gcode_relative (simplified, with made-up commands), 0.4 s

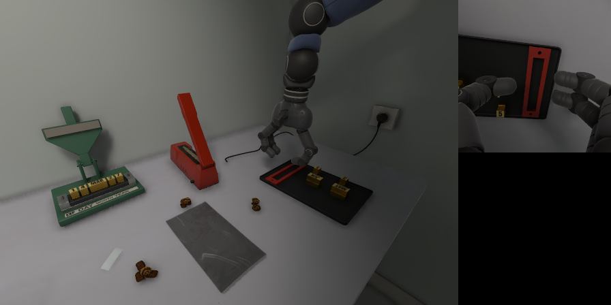R 734 -331 80, 6 0 -100, 96 28 6, 49, tips 0 -36 159, 15 35 161, -15 35 161. Base. Camera 329 82 370, 79 -44 -44, -48 -87 0

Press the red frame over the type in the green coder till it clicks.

G91 G1 X9.0 Y-14.3 Z-29.5 A0.4 B2.6 C-2.4 S49.4
